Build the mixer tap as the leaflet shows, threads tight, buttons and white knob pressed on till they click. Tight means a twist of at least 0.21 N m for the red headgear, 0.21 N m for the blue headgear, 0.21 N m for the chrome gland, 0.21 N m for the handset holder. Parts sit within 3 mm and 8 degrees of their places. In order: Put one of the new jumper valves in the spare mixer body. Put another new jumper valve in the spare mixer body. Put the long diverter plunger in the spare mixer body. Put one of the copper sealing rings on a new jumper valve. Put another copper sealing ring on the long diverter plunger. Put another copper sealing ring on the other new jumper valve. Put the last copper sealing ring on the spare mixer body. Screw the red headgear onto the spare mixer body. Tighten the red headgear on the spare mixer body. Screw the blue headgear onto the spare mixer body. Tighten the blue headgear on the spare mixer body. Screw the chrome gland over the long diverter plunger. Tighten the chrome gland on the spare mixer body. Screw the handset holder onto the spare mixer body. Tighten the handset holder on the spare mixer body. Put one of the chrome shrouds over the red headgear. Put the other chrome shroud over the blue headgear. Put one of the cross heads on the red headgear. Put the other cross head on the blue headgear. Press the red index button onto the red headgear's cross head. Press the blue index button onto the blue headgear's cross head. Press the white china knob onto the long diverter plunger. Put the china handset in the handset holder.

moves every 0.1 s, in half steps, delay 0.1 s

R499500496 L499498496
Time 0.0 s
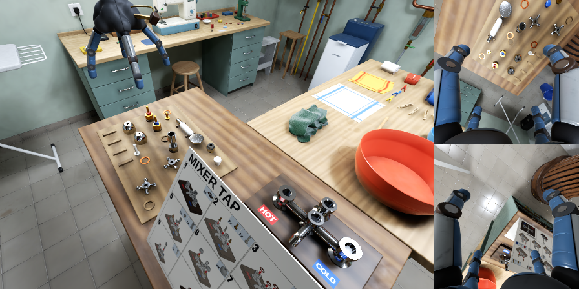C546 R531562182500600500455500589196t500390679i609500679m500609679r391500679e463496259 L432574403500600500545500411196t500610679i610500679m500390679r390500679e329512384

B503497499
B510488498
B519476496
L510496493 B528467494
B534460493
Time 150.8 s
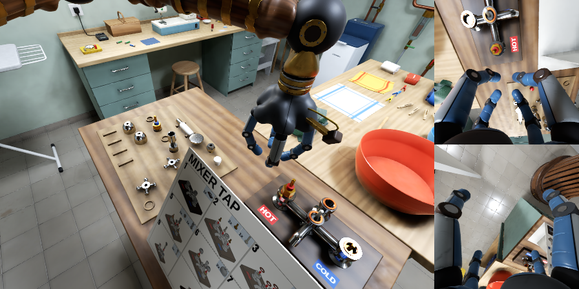C546 R569562157500600500459500591196t500390679i609500679m500609679r391500679e504497237 L530593336501600500477500403042t500531679i531499679m499469679r469501678e432510361

L417510561501452502500
L419512560501452502500
L418512558500452500500
L416512559500452500500
L417512561498452501500
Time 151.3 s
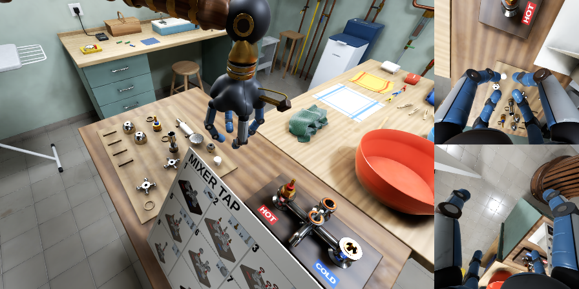C546 R569562157500600500459500591196t500390679i609500679m500609679r391500679e504497237 L507597354501600500524500403042t500531679i531500679m499469679r469501678e407509367

L419514560498452501500
L418514558501452502500
L418512558501452502500
L418512558500454500500e432510496
L419512560500454500500e436512494
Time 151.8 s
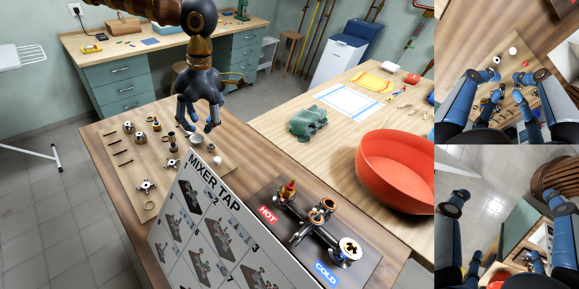C546 R569562157500600500459500591196t500390679i609500679m500609679r391500679e504497237 L485601371500600500566499425042t500531679i531500679m499469679r469501678e384509368

L417512561501452502500e437508491
L416512559501452502500
L418514558501452502500
L419514560503452501500
L419514560502452499500
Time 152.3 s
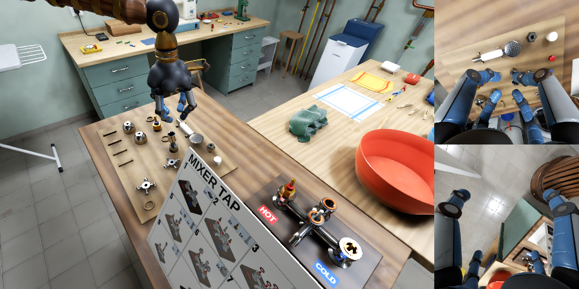C546 R569562157500600500459500591196t500390679i609500679m500609679r391500679e504497237 L462605389500600500593500463042t500531679i531500679m499469679r469501678e364511365

L423514555500452500500
L429514549501452502500
L441516542501454502500
L454518532502456499500
L472520519502468499500
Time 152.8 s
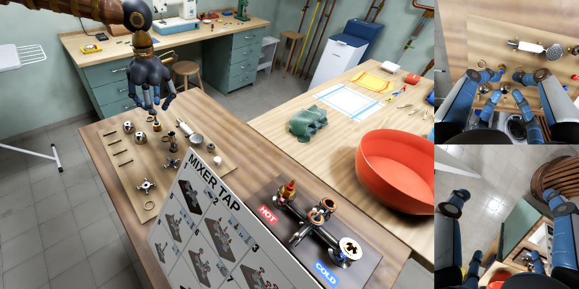C546 R569562157500600500459500591196t500390679i609500679m500609679r391500679e504497237 L443610403500600500600500508042t500531679i531500679m499469679r469501678e351512361

L487522505
L496516498
hold
hold
hold
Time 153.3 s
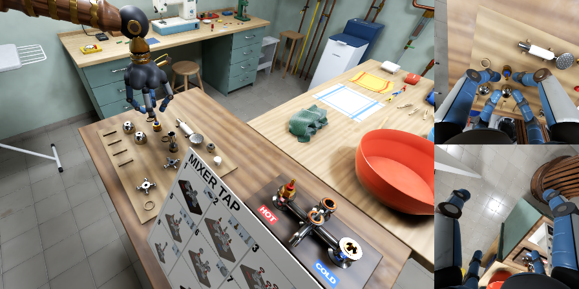C546 R569562157500600500459500591196t500390679i609500679m500609679r391500679e504497237 L440615405500600500598500518042t500531679i531500679m499469679r469501678e349515360

hold
L501510497
L502524499
L502536499
L501542497
L498544497
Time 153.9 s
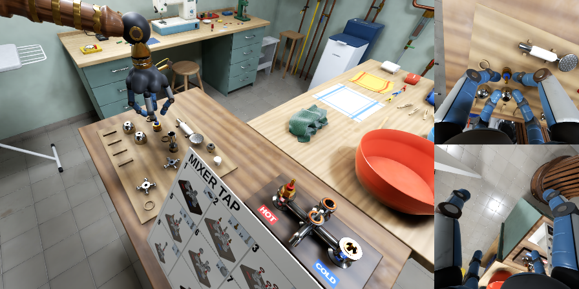C546 R569562157500600500459500591196t500390679i609500679m500609679r391500679e504497237 L440620405500600500598500518042t500531679i531500679m499469679r469501678e350518361

L498542497
L500536496
L501528497
L499518498
L499512498
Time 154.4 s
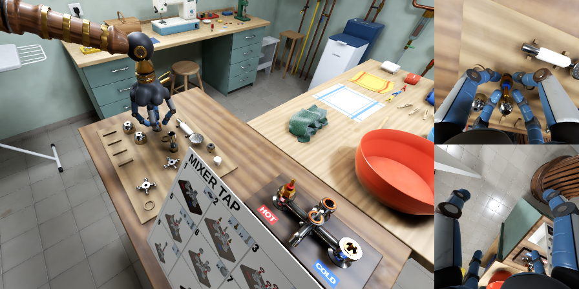C546 R569562157500600500459500591196t500390679i609500679m500609679r391500679e504497237 L441631405500600500598500518042t500531679i531500679m499469679r469501678e352524362

hold
L498500497
hold
hold
hold
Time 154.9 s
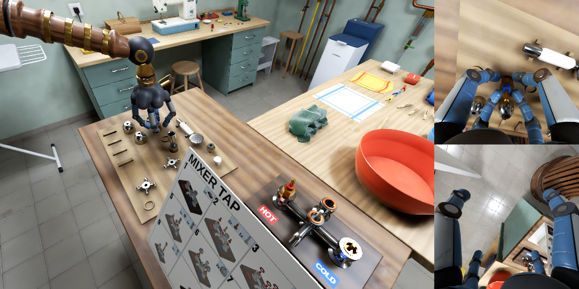C546 R569562157500600500459500591196t500390679i609500679m500609679r391500679e504497237 L440633405500600500598500518042t500531679i531500679m499469679r469501678e352525362

L499496498500496500500t500496500i495500500m501504500r504499500
hold
Lt500496500i495500500m500504500r504500500
L499498498500502500500t500496500i495500500m500505500r504500500
Lt500496500i495500500r504500500
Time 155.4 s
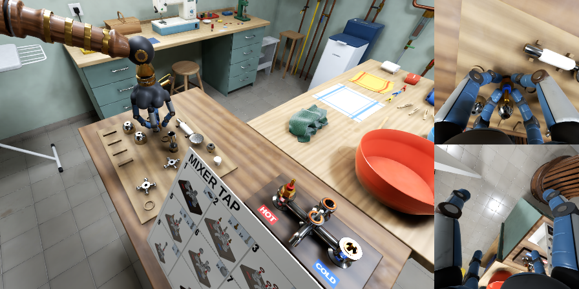C546 R569562157500600500459500591196t500390679i609500679m500609679r391500679e504497237 L440633405500600500598500519034t500526679i526500679m500473679r473500679e352525362

L500498496500498500500t500496500i495500500m500505500r505500500
Lt500496500i499500500m500505500r499500500
L499496498500502500500t500501500i500500499m500505500r499500500
L499482498500502500500t500497498i493500496m500504497r506500497
L501466495500496500500t500493496i486500493m500510494r514500494
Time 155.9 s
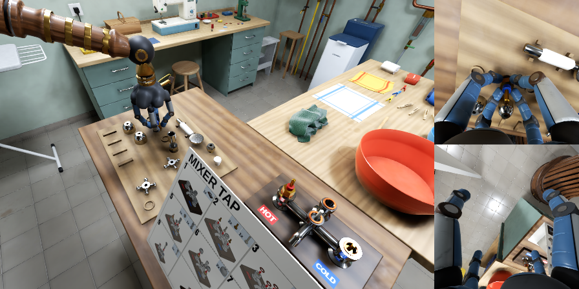C546 R569562157500600500459500591196t500390679i609500679m500609679r391500679e504497237 L440633405500600500598500519027t500524679i525500679m500478680r474500679e352525362

L513450483500482500500t500487494i481500491m500515491r519500491e503480501
L528438472500472500500t500489494i483500492m500513493r516500492e515476505
L546436456500468500500t500489494i482501491m500515492r517501492
L561440443500466500500t500489494i481501490r518501491
L570444438501466502500
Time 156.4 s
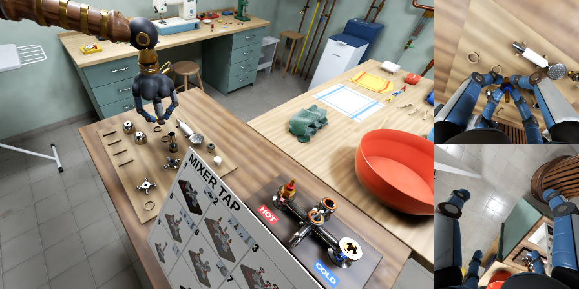C546 R569562157500600500459500591196t500390679i609500679m500609679r391500679e504497237 L449619398500600500592500540024t500522678i523500679m501479678r476500679e354518362

L572448437500468500500
L571452435500468500500
L571454435498468501500
L572452434497468499500
L574452433499468498500
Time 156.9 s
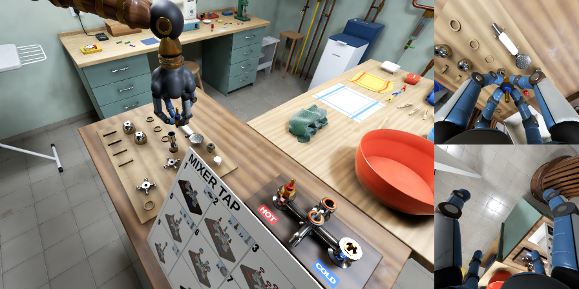C546 R569562157500600500459500591196t500390679i609500679m500609679r391500679e504497237 L469605381500600500574500567024t500522678i523500679m501479678r477500678e367509365

L572454434500468500500
L574454433500468500500
L574456433499468498500
L573458431499466498500
L573462431500466500500i482502491m499516491r517502491
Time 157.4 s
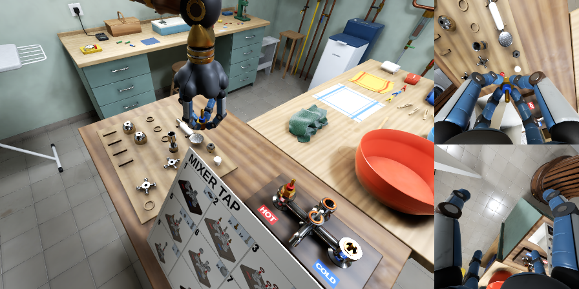C546 R569562157500600500459500591196t500390679i609500679m500609679r391500679e504497237 L490593363500600501549499587024t500522678i523500679m501479678r477500678e386501367

L576468432500468500500
L578476431499468498500
L578482428499468498500
L578488428500468500500
L577496426500468500500
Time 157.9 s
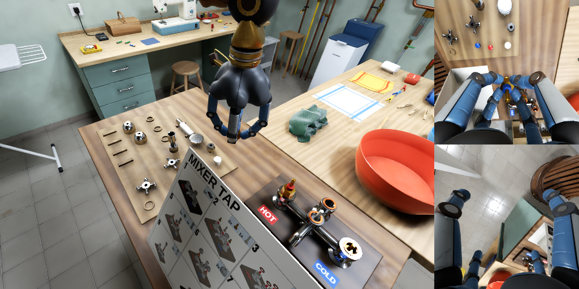C546 R569562157500600500459500591196t500390679i609500679m500609679r391500679e504497237 L512587344500600500519500598023t500522678i523500679m501479678r477500678e409495364

L578502428499468498500e595512476
L578508428499468498500e598520472
L578514428500468500500
L578516428502468499500
L577520429501468497500
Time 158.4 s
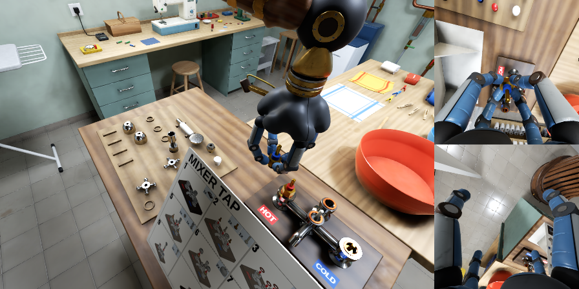C546 R569562157500600500459500591196t500390679i609500679m500609679r391500679e504497237 L535590324499600500487500599023t500522678i523500679m501479678r477500678e435496357

L577520429501468497500
L577520429501468497500
L577520429501468497500
L577520429501468497500
L575520430501468497500
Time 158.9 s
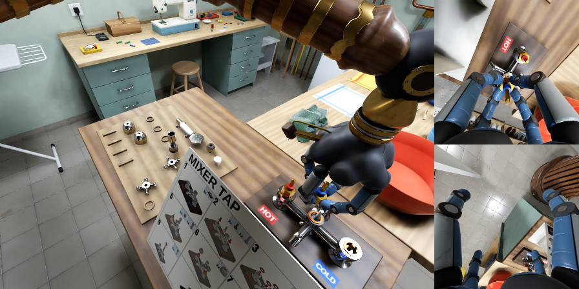C546 R569562157500600500459500591196t500390679i609500679m500609679r391500679e503497237 L557596305499600500456500590023t500522678i523500679m501479678r477500678e460501344

L571522435501468497500
L561522443502466499500
L549522453502466499500t501488494i482503491m499515492r517503491
L537522464501470497500
L519524482501482497500
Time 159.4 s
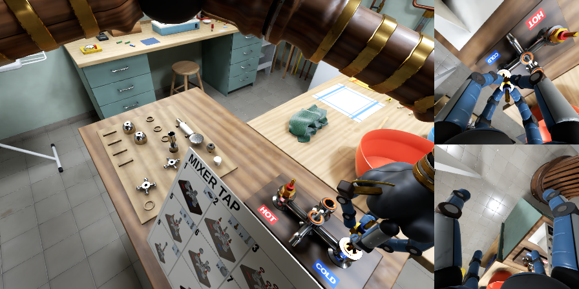C546 R569562157500600500459500591196t500390679i609500679m500609679r391500679e503497237 L574603289499600501430499571023t500522678i523500679m501479678r477500678e479507327

L504520495
L498512501
hold
hold
hold
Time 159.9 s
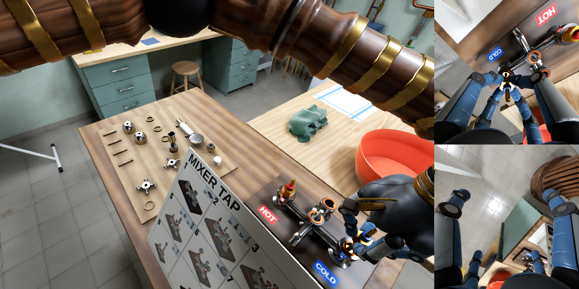C546 R569562157500600500459500591196t500390679i609500679m500609679r391500679e503497237 L576607288500600501426499568023t500522679i523501679m501479678r477501678e482510324

L496498498499500498500
L496500498
L494504497
L492508495
L494508497t501487493m498514493
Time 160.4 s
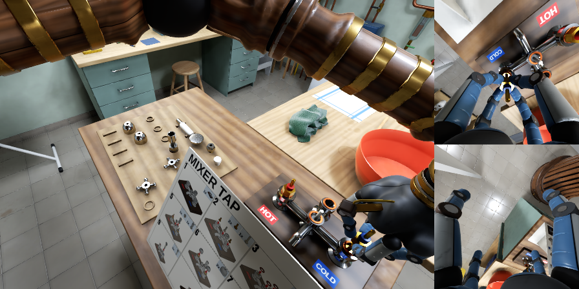C546 R569562157500600500459500591196t500390679i609500679m500609679r391500679e504497237 L576608288500600500426500568023t500522679i523501679m501479678r477501678e481511325

L496508498
L499508498
L500508500
L500508500
L499508498
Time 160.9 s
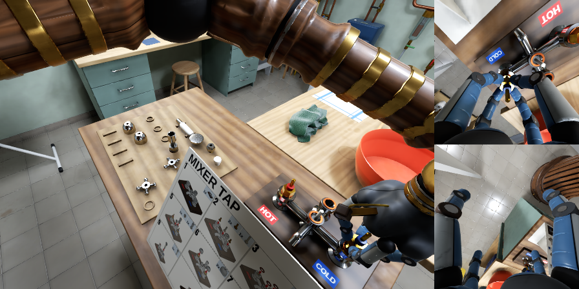C546 R569562157500600500459500591196t500390679i609500679m500609679r391500679e504497237 L576611288500600500426500568023t500522678i523501679m500479678r477501678e481512325

L499508498
L499508498
L497508499
L497506499
L497504499
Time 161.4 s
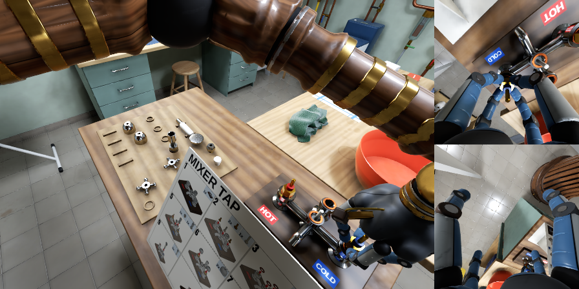C546 R569562157500600500459500591196t500390679i609500679m500609679r391500679e504497237 L576614288500600500426500568023t500522678i523500679m500479678r477501678e482514324

hold
hold
hold
L497500499498518501500t501488493i483503492m499513493r516502492
L497500499498538501500t501488494i484503493m499512494r515502493
L497502499500562500500t501489494i485503493m499511494r514502493
